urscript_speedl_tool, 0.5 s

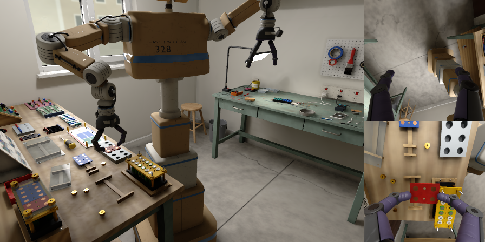R -283 435 812, 0 100 0, 72 0 69, 50, tips 0 -34 133, 0 33 134. L 355 129 1029, 0 100 0, -91 0 -41, 126, tips 0 75 146, 0 -74 147. Base. Camera 1371, 0 36 93, 100 0 0

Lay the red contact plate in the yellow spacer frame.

speedl(in_tool([-0.209, 0.119, 0.000, 0.00, 0.01, -0.02]), a=5) # right
rq_move(184) # right
set_thumb([0.000, 0.000, 0.000]) # right
set_index([0.000, 0.000, 0.000]) # right
speedl(in_tool([-0.001, -0.002, 0.000, 0.00, 0.00, 0.00]), a=5) # left
rq_move(0) # left
set_thumb([0.000, 0.000, 0.000]) # left
set_index([0.000, 0.000, 0.000]) # left
set_base([0.000, 0.000, 0.000])
